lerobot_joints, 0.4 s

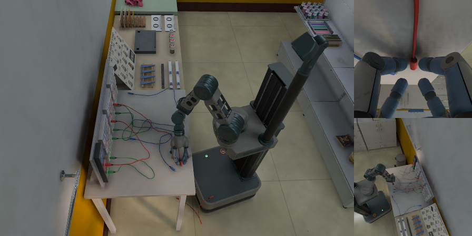R joints -45 92 33 131 -36 34 -155, 433 94 832, 12 59 -80, -58 69 43, 33, tips 0 -26 158, 26 0 158, 0 26 158, -26 0 157. Torso joints 579. Base. Camera 750 764 2189, -23 -57 -79, -94 33 4
{"j1.pos": -44.8, "j2.pos": 92.0, "j3.pos": 32.7, "j4.pos": 131.2, "j5.pos": -36.2, "j6.pos": 34.0, "j7.pos": -154.8, "grip.pos": 20, "thumb_x.pos": 0.0, "thumb_y.pos": -25.7, "thumb_z.pos": 157.6, "index_x.pos": 25.7, "index_y.pos": 0.0, "index_z.pos": 157.7, "middle_x.pos": 0.0, "middle_y.pos": 25.9, "middle_z.pos": 157.7, "ring_x.pos": -25.9, "ring_y.pos": 0.0, "ring_z.pos": 157.3, "t1.pos": 578.8, "forward.pos": 0.0, "left.pos": 0.0, "turn_left.pos": 0.0}

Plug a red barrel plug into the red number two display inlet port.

{"j1.pos": -44.9, "j2.pos": 91.9, "j3.pos": 34.0, "j4.pos": 131.0, "j5.pos": -35.7, "j6.pos": 32.9, "j7.pos": -155.4, "grip.pos": 19, "thumb_x.pos": 0.0, "thumb_y.pos": -22.5, "thumb_z.pos": 157.8, "index_x.pos": 22.3, "index_y.pos": 0.0, "index_z.pos": 157.9, "middle_x.pos": 0.0, "middle_y.pos": 22.7, "middle_z.pos": 157.6, "ring_x.pos": -22.8, "ring_y.pos": 0.0, "ring_z.pos": 157.3, "t1.pos": 578.7, "forward.pos": 0.1, "left.pos": 0.0, "turn_left.pos": 0.0}
